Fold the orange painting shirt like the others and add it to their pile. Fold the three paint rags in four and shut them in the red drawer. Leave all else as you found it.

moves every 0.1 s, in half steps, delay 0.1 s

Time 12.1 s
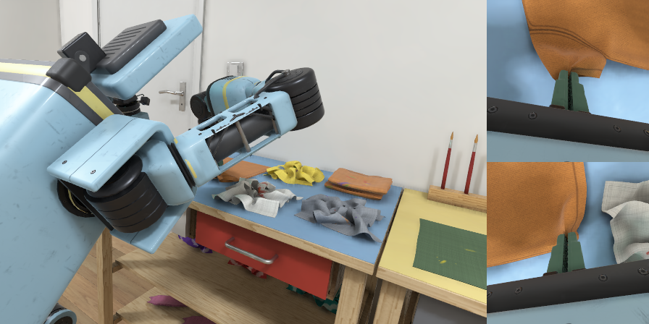C514 R484564468517595527584500446003e521504391 L418557493517595526584500446003e336520504

R511486516486500508500e519576538 L521468534485498509500
R510492511e513560529 L521472534488498509500
R507498504497500501500e505526510 L512484522492500505500
R500498500500500500500 L503494507
hold
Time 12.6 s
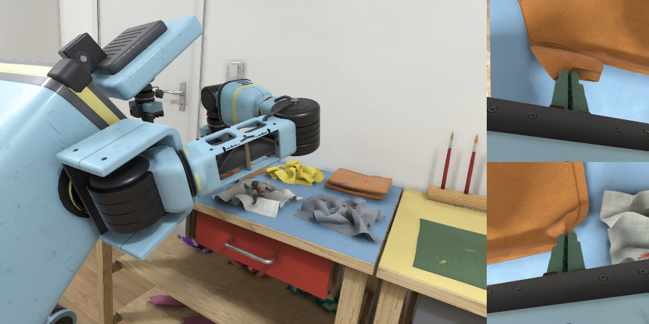C514 R486561471512597519584500446003e524517398 L423550500511598516584499446003e343518504

R500500500
hold
R499500497
R498500496 L498500496 B502500500
R497500493 L495500492 B504500500
R495502492 L494500491 B506500500
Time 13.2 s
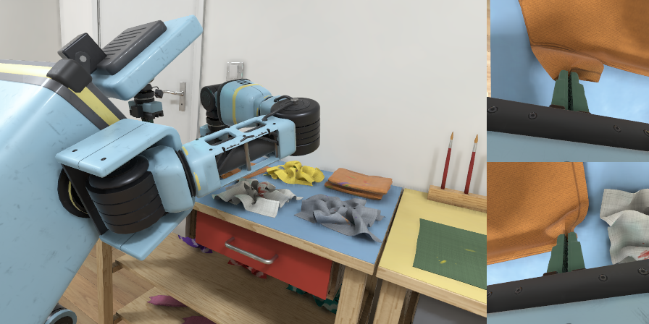C514 R486561470512597519584500446003e525517398 L422550500511598516584499446003e343518504

R493502489 L493500489 B508500500
R491500485 L491500485e493490496 B509500500
R490500482 L490500482 B510500500
R487500480 L489500479 B512500500
R487500480 L488502478 B513500500
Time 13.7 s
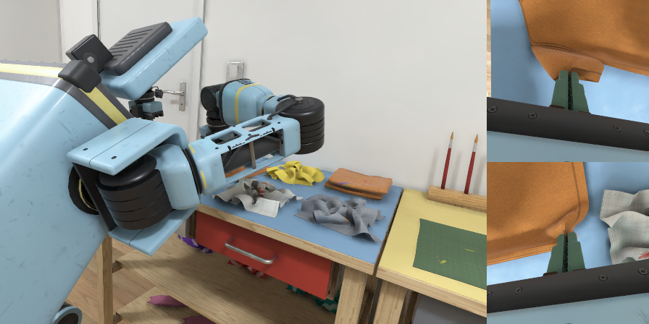C514 R486561470512597519584500446003e527516400 L422550500511598516584500446003e343516507

R486500477 L487500480 B514500500
R485500474e505502491 L484500476 B515500500
R485500474 L483500473 B516500500
R485502474 L485500474499500502500 B516500500
R482500475 L485500474 B516500500
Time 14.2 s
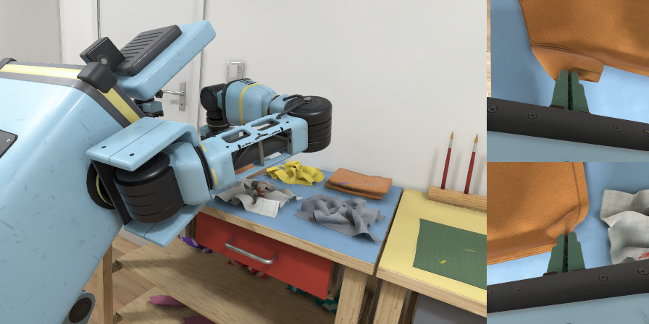C514 R486561471513597519584500446003e532516404 L422550500511598517584499446003e345516514

R483500473 L483500473 B516500500
R483500473 L483500473 B515500500
R484500476 L485500474 B515500500
R484498476e503500495 L485500474 B515500500
R488500478e503502495 L488500478 B514500500
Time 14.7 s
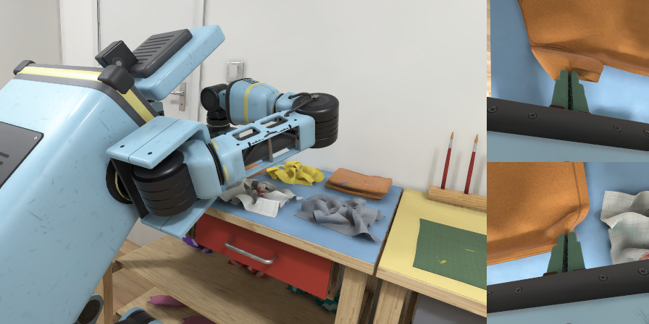C514 R486561471513597519584500446003e537514409 L423550500511598516584500446003e348515520

R489502479e504500493 L488500481 B513500500
R488500481 L488500481 B511500500
R489500484 L490500482 B510500500
R491500485 L491500485 B509500500
R493500489 L493500489 B507500500
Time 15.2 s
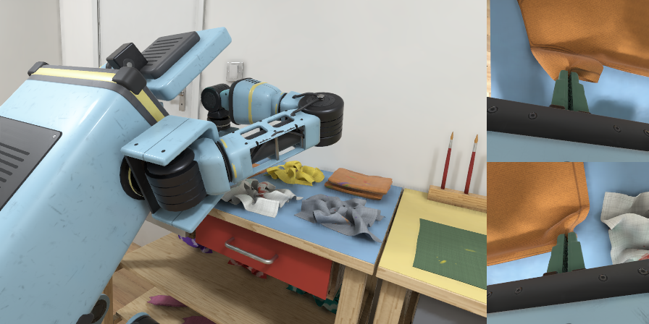C514 R486561471513597519584500446003e541513414 L423550501511598516584500446003e350514526

R495500492 L495500492 B505500500
R497498493 L497498493 B503500500
R498500496 L498500496
hold
hold
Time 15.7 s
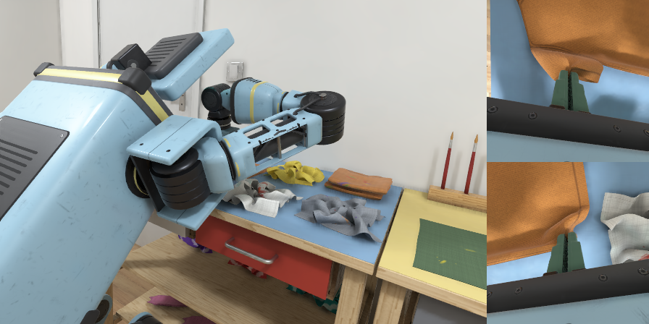C514 R486561471512597519584500446003e542512415 L423550501511598516584500446003e351513527

hold
hold
R503500499 L503500499 B500501500
R505500496 L505500496 B500503500
R505500496 L505500496 B500504500
R504500498 L504500498
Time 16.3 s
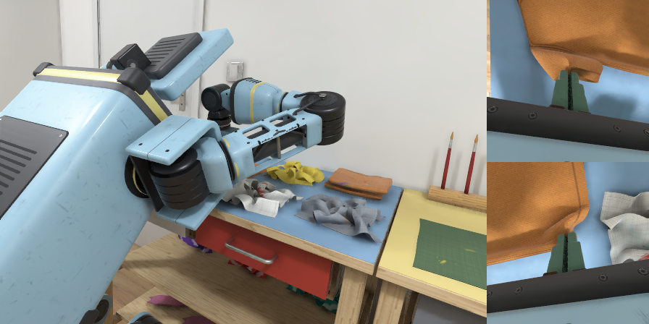C514 R486562471512597519584500446003e542513415 L423550501510598516584500446003e351513528

hold
hold
hold
hold
R504492509497500501500 L507490516
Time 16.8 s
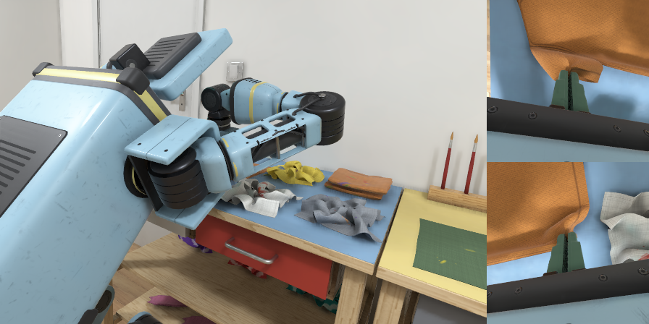C514 R486562471512597519584500446003e542513415 L423550501511598516584500446003e351513528

R507484519495500504500 L514482530
R510486522492498505500 L519480538497500501500
R511490521491498506500 L523484540492500505500
R512494519489500507500 L526488542490500508500
R512496519489500507500 L527490540490500508500
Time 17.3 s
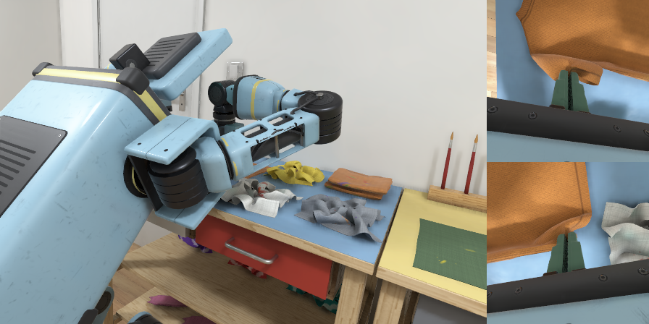C514 R489558476508599513584500446003e541513416 L428546509508599512584500446003e353514529

R513496520489500507500 L526494542490500505500
R512498519489500507500 L526496542490500505500
R512500519489500507500e498514518 L526502542489498507500e528502501
R513502517491500506500 L524504538491500506500
R510502511495500504500 L514502523495500504500
